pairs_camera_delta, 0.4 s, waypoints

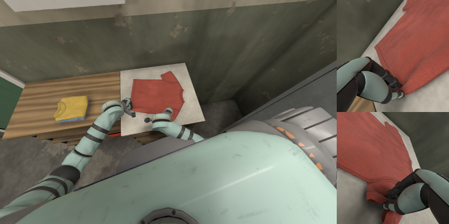R -4 30 668, 0 41 91, 39 -84 38, 0, tips 12 33 105, 18 43 106, 3 41 105. L -232 -26 693, -1 39 92, 0 92 -39, 0, tips 13 -31 105, 18 -43 105, 4 -40 104. Base. Head -20 63. Camera 634, 1 -42 -91

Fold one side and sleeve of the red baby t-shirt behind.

R: position x=+0 y=-17 z=-13 rotation rx=-1.5 ry=-1.7 rz=-2.1 thumb thumb_x=+7 thumb_y=+41 thumb_z=-27 index index_x=-4 index_y=-27 index_z=-16 middle middle_x=+1 middle_y=-13 middle_z=-8 | L: position x=+1 y=-8 z=-7 rotation rx=-0.9 ry=-0.3 rz=+0.1 grip=+1 thumb thumb_x=+6 thumb_y=-42 thumb_z=-28 index index_x=-3 index_y=+27 index_z=-17 middle middle_x=+1 middle_y=+11 middle_z=-7
